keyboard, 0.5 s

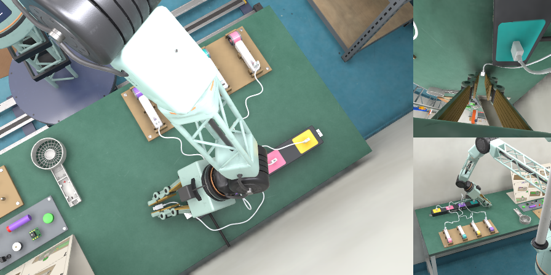R -121 996 8, -64 74 -22, 33 0 -94, 19. Base. Camera 1024, 1 98 20, 100 -1 0

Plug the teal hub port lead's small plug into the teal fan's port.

> x19
